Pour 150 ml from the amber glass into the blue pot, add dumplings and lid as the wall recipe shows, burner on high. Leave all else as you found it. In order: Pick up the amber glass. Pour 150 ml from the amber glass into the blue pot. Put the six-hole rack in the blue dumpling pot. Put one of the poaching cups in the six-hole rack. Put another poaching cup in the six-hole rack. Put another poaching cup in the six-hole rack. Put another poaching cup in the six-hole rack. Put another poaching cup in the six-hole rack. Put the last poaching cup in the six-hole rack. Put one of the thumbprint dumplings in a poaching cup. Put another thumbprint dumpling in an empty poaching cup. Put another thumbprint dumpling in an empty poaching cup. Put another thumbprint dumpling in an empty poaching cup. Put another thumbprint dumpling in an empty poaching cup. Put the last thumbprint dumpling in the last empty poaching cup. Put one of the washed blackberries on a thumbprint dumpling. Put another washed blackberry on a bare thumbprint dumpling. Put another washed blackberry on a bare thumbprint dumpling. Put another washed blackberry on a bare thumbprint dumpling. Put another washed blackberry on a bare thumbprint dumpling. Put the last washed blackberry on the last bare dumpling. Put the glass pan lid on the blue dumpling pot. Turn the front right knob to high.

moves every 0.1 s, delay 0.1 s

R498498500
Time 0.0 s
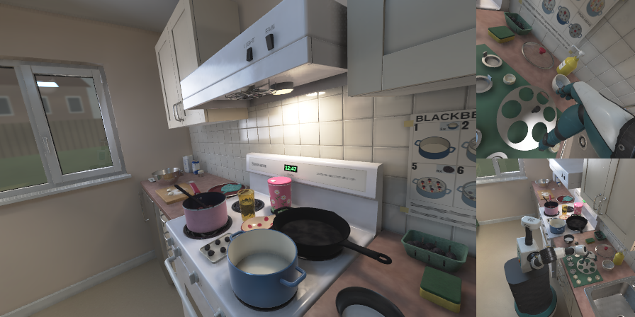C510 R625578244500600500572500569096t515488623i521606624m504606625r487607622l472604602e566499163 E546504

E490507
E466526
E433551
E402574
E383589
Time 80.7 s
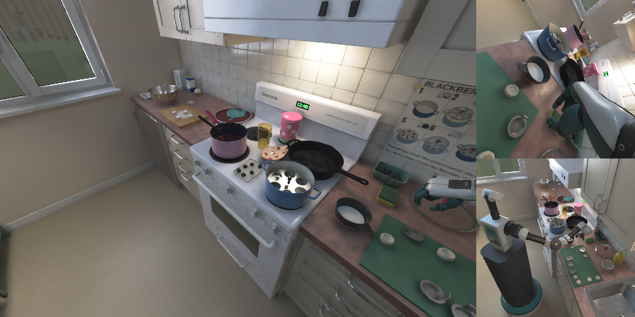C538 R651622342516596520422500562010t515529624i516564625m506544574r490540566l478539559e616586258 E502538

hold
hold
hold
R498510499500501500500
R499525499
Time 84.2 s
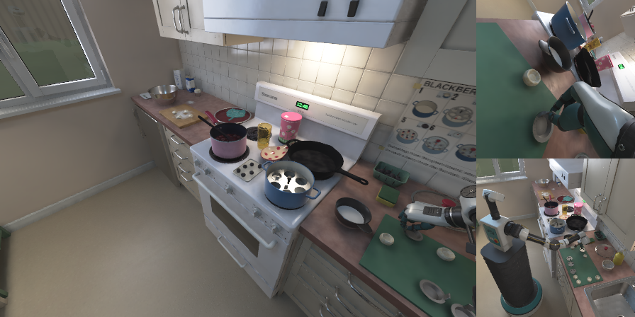C538 R651652342516597520423500564000t515538624i517552625m506544567r490540560l479540554e608594263 E502538

hold
R498497498m500500499r500501499l500500499
hold
hold
hold
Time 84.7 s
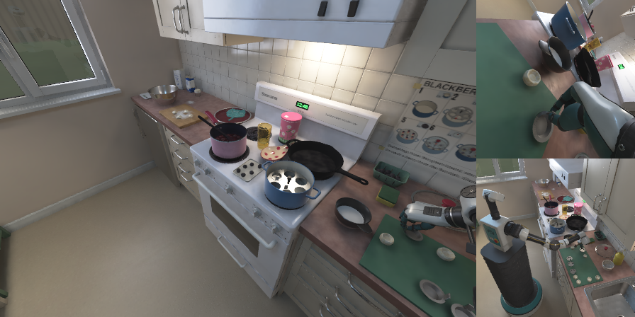C538 R651652342516597520423500564000t515538624i517552625m506544565r490542558l478541552e608594263 E502538

R497483498
R497467498
R499451498
R496444499500501500500
R488444504500503500500
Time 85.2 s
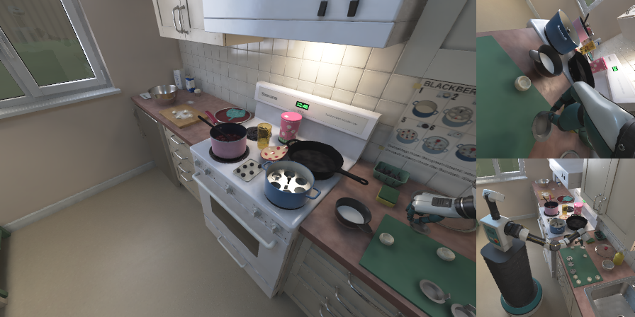C538 R651638342517596520423500564000t515538624i517552625m506544565r490542558l478541552e612592259 E502538

R477452509500505500500
R463470517500508500500
R451487523500511500500
R444497527500513500500
R445498528500513500500
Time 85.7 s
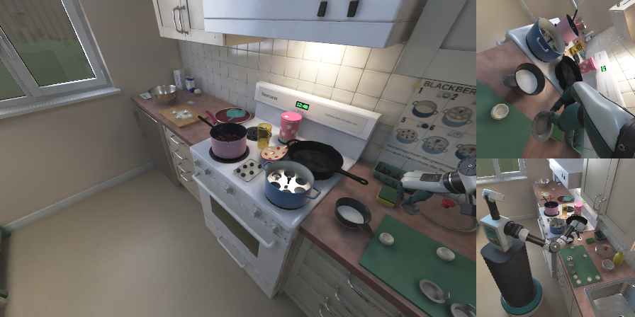C538 R635622350520596517433500574000t515538624i517552625m506544565r490542558l478541552e613592255 E502538

R445499528500513500500
R445499527500513500500
R445499527500514500500
R445498527500514500500
R445498527500513500500
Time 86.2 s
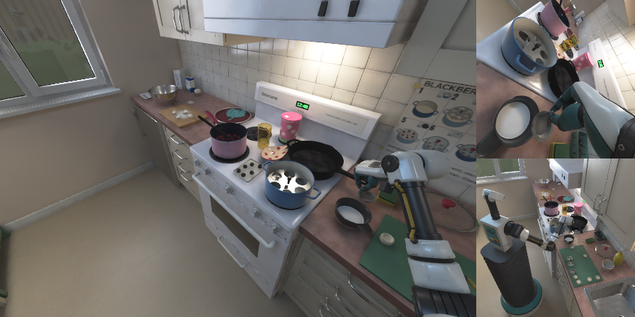C538 R607622365523597512453500588000t515538624i517552625m506544565r490542558l478541552e594608268 E502538

R446498526500513499500
R446498526500513499500
R446498526500513499500
R447499526500513499500
R448499525500513499500
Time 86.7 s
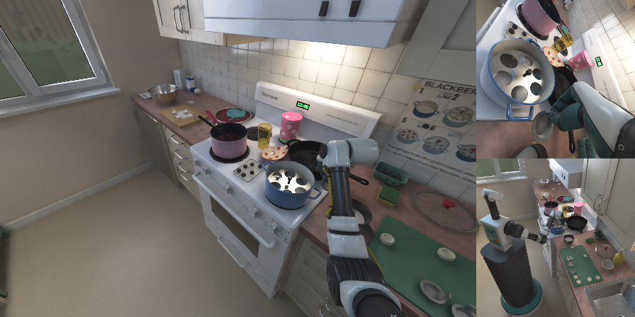C538 R580622379525597506475501597000t515538624i517552625m506544565r490542558l478541552e561613286 E502538

R456498521501511499500
R466498516501508499500
R481498508
hold
hold
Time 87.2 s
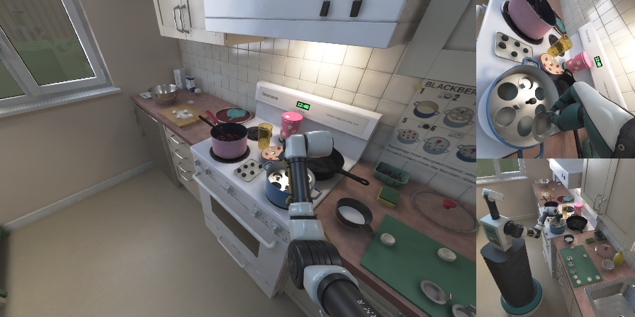C538 R563622387526597503488501599000t515538624i517552625m506544565r490542558l478541552e541609292 E502538

hold
hold
hold
R499499500
hold
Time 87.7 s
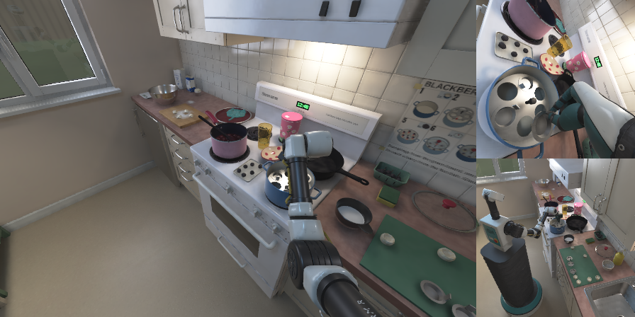C538 R563622387526596503488500599000t515538624i517552625m506544565r490542558l478541552e540609293 E502538

R500498499500501500500
R499498499
hold
hold
R500509498500499500500
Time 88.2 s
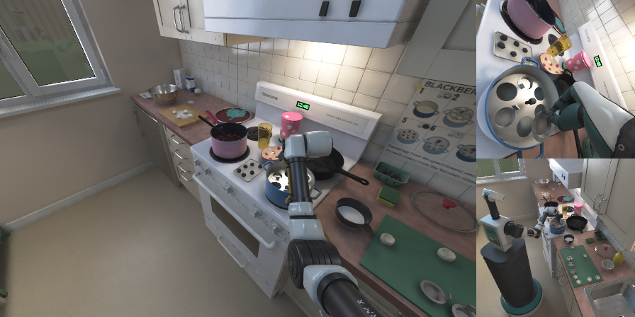C538 R563622387526597503489500599000t515538624i517552625m506544565r490542558l478541552e540608293 E502538

R501520498
R501527497
R500526498
R500523499
R499519499
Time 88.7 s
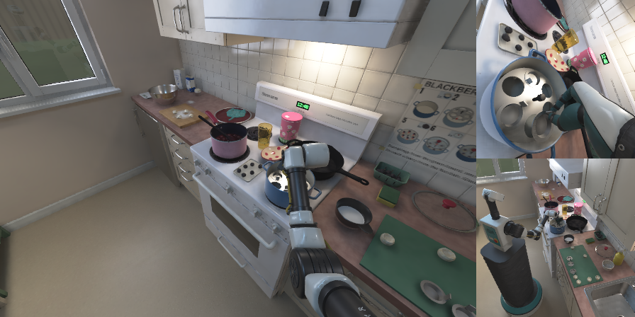C538 R564632387526597503488500599000t515538624i517552625m506544565r490542558l478541552e541612290 E502538

R499515499
R499514498t501506498i501496499r500501499
R499508499t500502500i500499500r500500499
R499502499t500499500i500501500r500499500
Rt500497500i500503499r500500501
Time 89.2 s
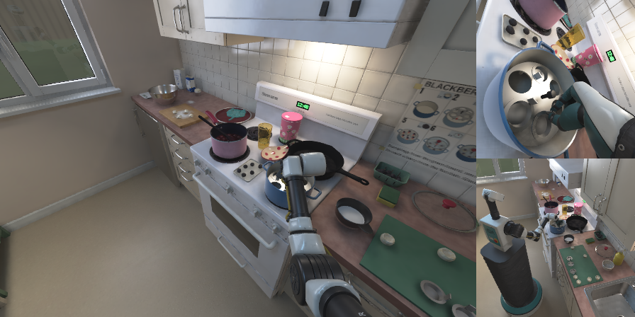C538 R564641387526597503488500599000t515538625i517553626m506544565r490542557l478541552e541614287 E502538

Rt500495500i499505500
Rt500494500i499508500m500499503r500500502l500499503
Rt500497500m500498504l501499504
Rm500500507r500497504l500499502
Rm500500505r500498504l500500502
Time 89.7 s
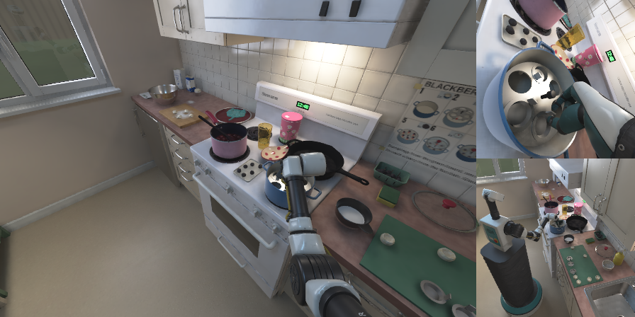C538 R564641387526597503488500599005t515532624i516561625m506543568r490541560l478540555e541614287 E502538

Rm500501504l500500502
Rr500500502
Rm500500502r500500502l501500502
hold
Rr500501501l500500502
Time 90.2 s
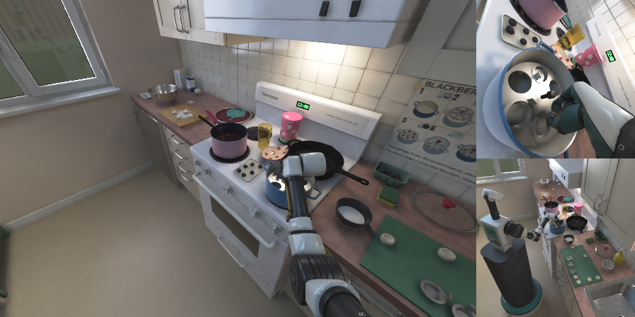C538 R564641387526597503488500599006t515532624i516562625m506543574r490539564l478540558e541614287 E502538

R499491499r500501501
R499479499
R500465498
R504454496500501501500
R516457491500506505500t500497500i499503500l501499500
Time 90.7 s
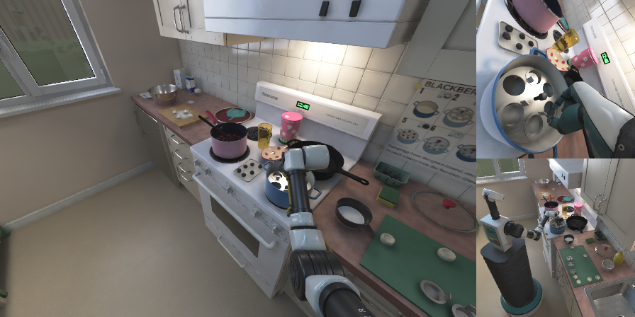C538 R564634387526597503488500599005t515532624i516562625m506543574r490540566l478540560e541613289 E502538

R532471483501512509500
R545486477501517512500
R550494474501519514500
R545497476500517513500
R534498481500513510500
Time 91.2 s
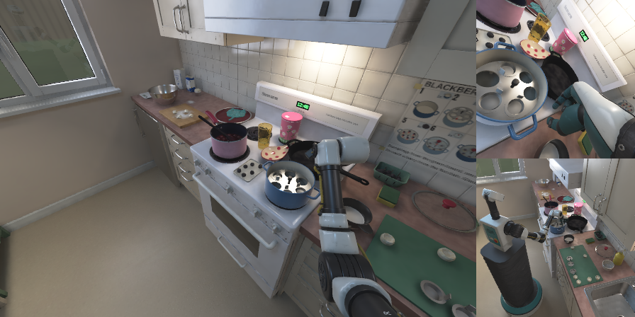C538 R583622377507600501514498599010t515529624i515564625m506543575r490540566l479539560e557613287 E502538

R521498488500509506500
R508498494
hold
hold
hold
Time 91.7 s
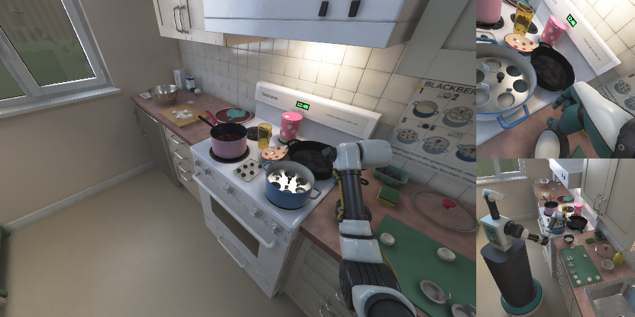C538 R591622373500600500524500597010t515529624i515564625m506543575r490540566l479539560e567614283 E502538

hold
hold
R500498499
R500498499
hold
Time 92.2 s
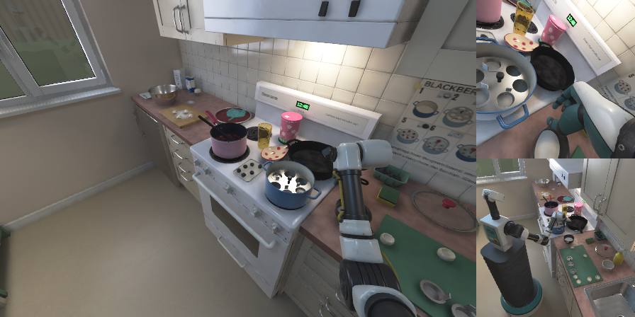C538 R591622373500600500524500597010t515529624i515564625m506543575r490540566l479539560e567614283 E502538

hold
B499500497
B496498487
B492497473
B489496459
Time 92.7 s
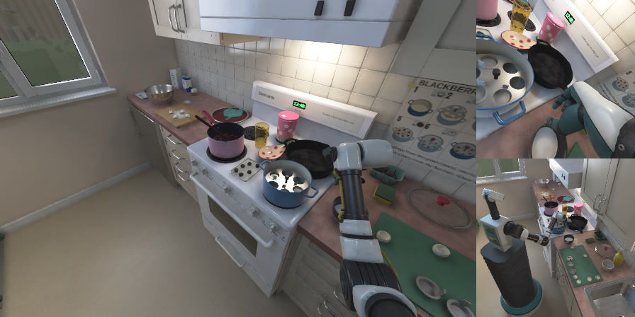C539 R591622373500600500524500597010t515529624i515564625m506543575r490540566l479539560e567613283 E502538

B485495447
B482493438
B480493432
B480493429
B479493427
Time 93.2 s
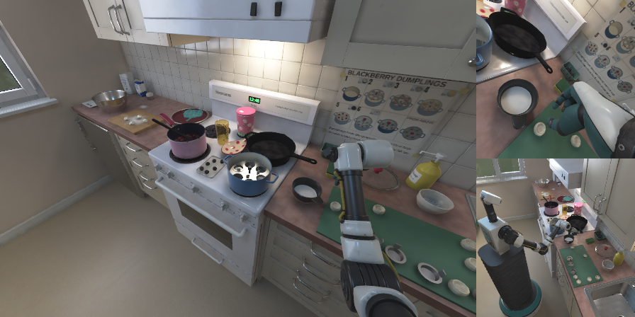C538 R591622373500600500524500597010t515529624i515564625m506543575r490540566l479539560e565614286 E502538

B480494432
B482494437
B485494446
B488495456
B491497468
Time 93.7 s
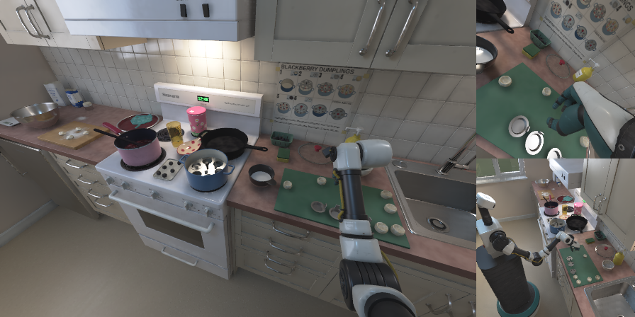C538 R591622373500600500524500597010t515529624i515564625m506543575r490540566l479539560e566614286 E502538

B495499484
hold
hold
hold
hold
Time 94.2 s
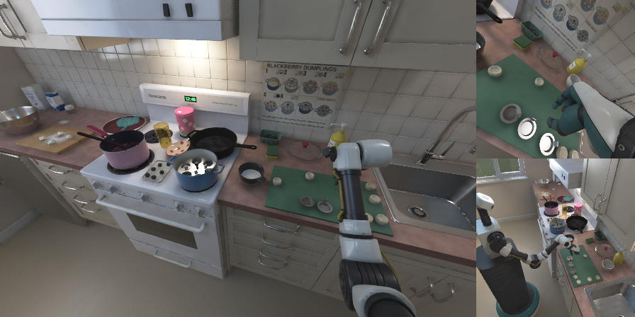C538 R591622373500600500524500597010t515529624i515564625m506543575r490540566l479539560e568613283 E502538

hold
hold
R499498498
hold
hold
